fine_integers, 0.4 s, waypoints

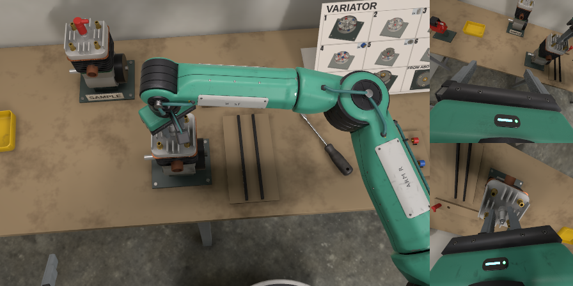R 675 -36 251, -1 -1 -100, -3 100 -1, 29. L 546 352 363, 72 -29 -64, -38 -93 -1, 110. Base. Camera 305 87 1113, 31 -20 -93, -55 -83 -1
67453,-3569,25118,469,-31304,157,2860,54568,35175,36258,26556,-5244,12564,11000,0,0,0

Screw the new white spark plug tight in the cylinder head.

67417,-3464,25181,5320,-30816,151,0,54513,35140,36276,26556,-5244,12564,11000,2,-55,5
